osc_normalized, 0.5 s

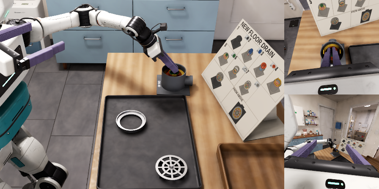R 317 -38 443, 44 90 -7, 89 -44 -7, 128. L 638 404 88, 60 18 -78, 29 -96 0, 8. Camera 770 -817 939, -17 76 -63, 98 22 1

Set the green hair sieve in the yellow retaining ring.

[0.000, 0.000, 0.000, 0.000, 0.000, 0.000, -1.00, 0.000, -0.001, 0.012, 0.000, 0.000, 0.000, 0.62]
